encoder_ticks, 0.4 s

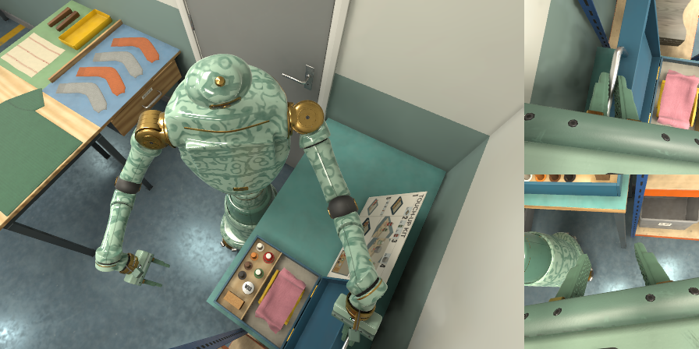R joints 12 37 0 96 106 -106 -31, 434 -311 168, 20 58 -79, 95 -32 1, 60. L joints 58 20 -11 75 67 -112 4, 661 297 363, 56 -14 -81, -57 -78 -26, 10. Torso joints 447. Base. Camera 598 119 1288, -44 -3 -90, 6 100 -6
2182,2473,2050,3137,3254,844,1695,60,2706,2273,1918,2903,2806,778,2093,10,447,0,0,2048

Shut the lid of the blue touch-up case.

2182,2473,2050,3138,3255,844,1695,60,2681,2260,1909,2992,2819,718,2177,7,447,0,0,2048
